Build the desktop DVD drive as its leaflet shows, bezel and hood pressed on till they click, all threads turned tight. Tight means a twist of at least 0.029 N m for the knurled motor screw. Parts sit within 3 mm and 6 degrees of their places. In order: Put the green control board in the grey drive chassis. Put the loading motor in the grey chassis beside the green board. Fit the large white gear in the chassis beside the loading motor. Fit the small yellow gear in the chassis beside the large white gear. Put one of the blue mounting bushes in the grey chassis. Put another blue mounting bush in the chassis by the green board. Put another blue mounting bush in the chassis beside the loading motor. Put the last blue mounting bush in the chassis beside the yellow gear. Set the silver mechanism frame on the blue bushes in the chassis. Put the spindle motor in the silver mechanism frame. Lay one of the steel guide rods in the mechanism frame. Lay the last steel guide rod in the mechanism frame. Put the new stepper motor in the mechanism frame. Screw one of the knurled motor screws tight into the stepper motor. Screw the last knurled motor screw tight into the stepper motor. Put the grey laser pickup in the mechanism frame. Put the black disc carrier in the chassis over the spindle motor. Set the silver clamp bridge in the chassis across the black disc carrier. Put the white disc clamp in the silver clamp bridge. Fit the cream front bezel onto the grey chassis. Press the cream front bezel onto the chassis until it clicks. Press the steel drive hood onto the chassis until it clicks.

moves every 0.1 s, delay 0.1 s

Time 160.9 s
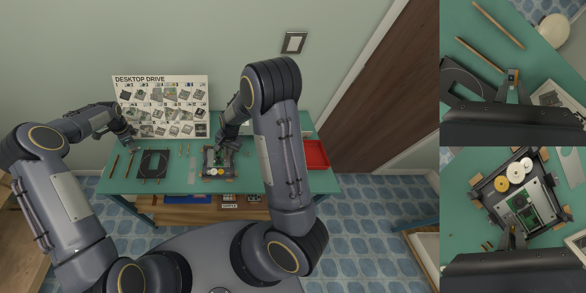C555 R509675361500600500424500565010e520552317 L397674371500600500444500583019e401578302 E485554

R500499500500558501500
R500499500500557500500
R500499500500559500500
R501499499500558500500
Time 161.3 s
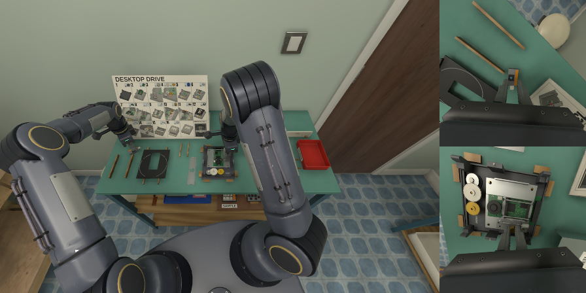C555 R509675361500600500497500600010e510553314 L397674371500600500444500583019e401578302 E485554

R501499499500558500500
R501499499500559500500
R501499500500559500500
R501500500500558500500
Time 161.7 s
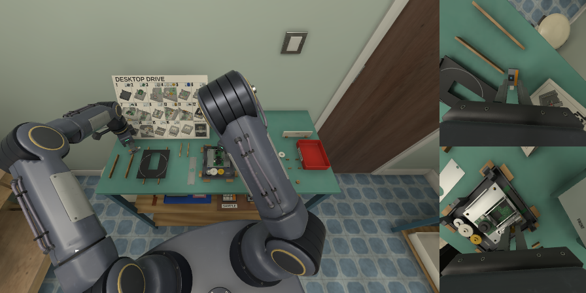C555 R509675361500600500573501569010e500557311 L397674371500600500444500583019e401578302 E485554

R501500500501558500500
R500499500501545500500
R500499500501524500500
R501499500500507500500
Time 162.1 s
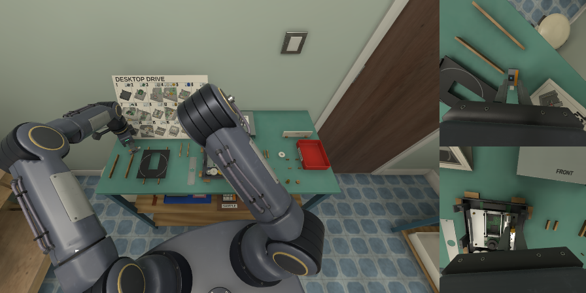C555 R509675361500600500599500515010e494560308 L397674371500600500444500583019e401578302 E485554

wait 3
R501499500500499500510
R501499500500499500506
hold
hold
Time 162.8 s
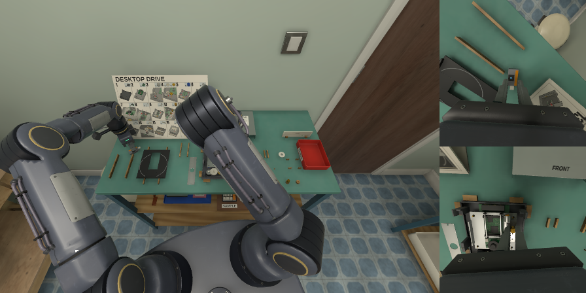C555 R509675361500600500599500512010e493561308 L397674371500600500444500583019e401578302 E485554

hold
hold
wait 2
R501498498500487500500
R501495498500465500500
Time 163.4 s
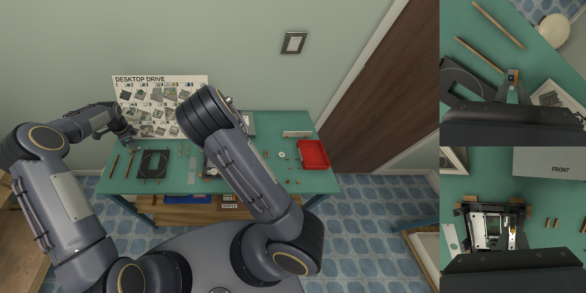C555 R509675362500600500599500513016e493561308 L397674371500600500444500583019e401578302 E485554

R501494498500448500500
R501496499500441500500
R501498499500441500500
R501499500500441500500
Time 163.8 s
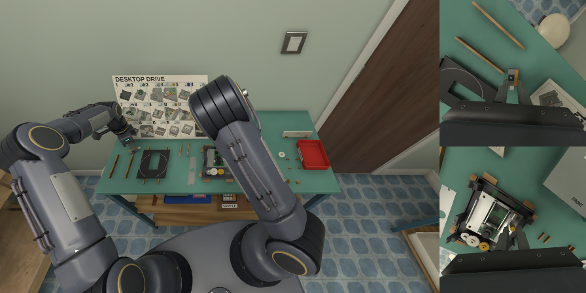C555 R509673361500600500565500576016e503555311 L397674371500600500444500583019e401578302 E485554

R501499499500442500500
R500499499500441500500
R500500499500442500500
R501500500500442500500
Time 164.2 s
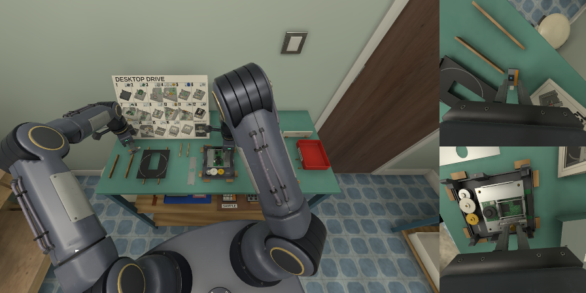C555 R509673361500600500487500599016e513552314 L397674371500600500444500583019e401578302 E485554

R501499500500441500500
R501499499500442500500
R500499499500442500500
R501500499500443500500
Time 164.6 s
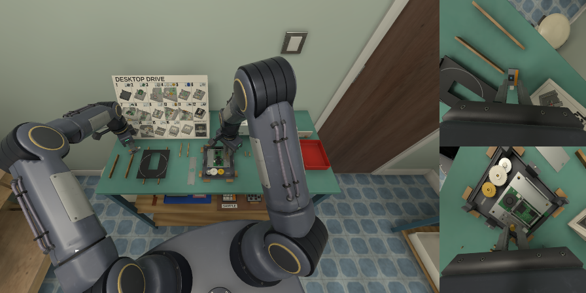C555 R509673362500600500423500564016e520551316 L397674371500600500444500583019e401578302 E485554

R501499499500441500500
R501500499500441500500
R500499499500442500500
R500500499500441500500
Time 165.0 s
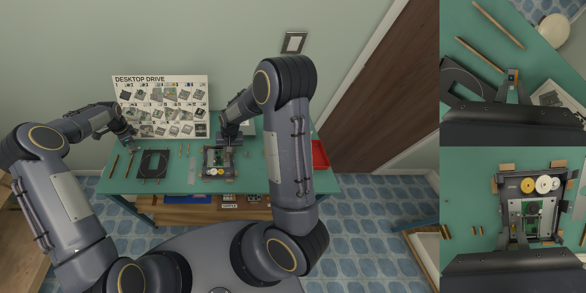C555 R509673361500600500403500476016e532551320 L397674371500600500444500583019e401578302 E485554

R500499499500442500500
R501499499500442500500
R501499499500442500500
R501500499500441500500
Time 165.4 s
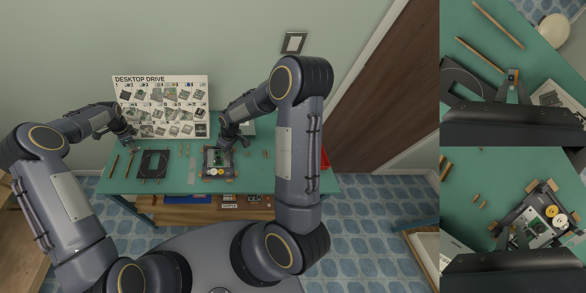C555 R509673361500600500443500418016e538553322 L397674371500600500444500583019e401578302 E485554

R500500499500443500500
R500500499500441500500
R500500499500441500500
R501499499500442500500
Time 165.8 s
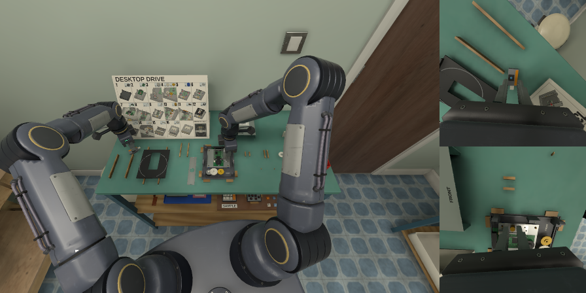C555 R509673361500600500534500406016e548556325 L397674371500600500444500583019e401578302 E485554

R500499499500442500500
R500500499500441500500
R500500499500441500500
R501499499500441501500
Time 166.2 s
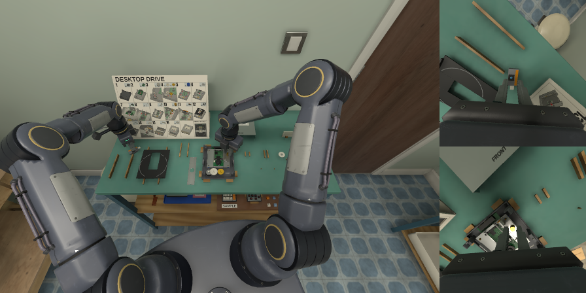C555 R509673361500600500593500462016e555560328 L397674371500600500444500583019e401578302 E485554

R501499499500442501500
R500500499500442500500
R500502499501453500500
R500504499500475500500
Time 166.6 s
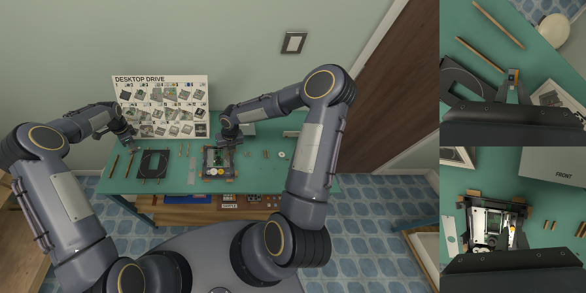C555 R509673361500600500590500543016e560564330 L397674371500600500444500583019e401578302 E485554

R500504499500494500500
R500502499
hold
hold
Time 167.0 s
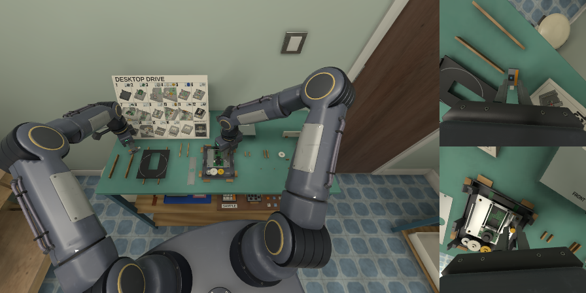C555 R509675361500600500585500553016e560565330 L397674371500600500444500583019e401578302 E485554

hold
R500500499500500500484
hold
hold
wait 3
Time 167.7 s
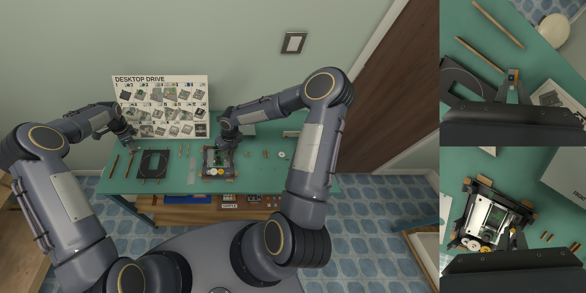C555 R509675361500600500585500553010e560565330 L397674371500600500444500583019e401578302 E485554

R501499499500513500500
R501499499500535500500
R500499499500551500500
R500499499500558500500
